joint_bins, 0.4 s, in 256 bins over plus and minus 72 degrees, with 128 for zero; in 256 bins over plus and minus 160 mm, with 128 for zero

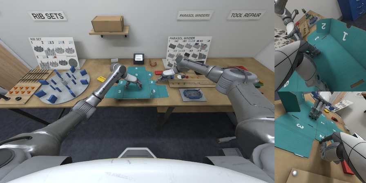R joints 63 45 -71 58 124 -54 -72, 730 -246 0, 1 8 -100, 21 98 8, 0, tips 27 85 102, 31 115 133, 6 44 71, -10 41 63. L joints 40 16 -28 84 64 -83 -47, 648 33 11, 2 -3 -100, -1 100 -3, 104, tips 9 11 132, 25 -112 135, 7 -113 135, -11 -113 131. Torso joints 695. Base. Head 0 52. Camera 128 -2 622, 62 0 -78, 0 -100 0

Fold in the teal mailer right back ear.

121 128 142 123 138 123 115 0 128 128 128 128 129 127 128 128 128 128 128 128 128 128 128 128 128 128 128 228 128 128 128 128 128 128 128 128 128 128 128 128 128 128 128 128 128 128
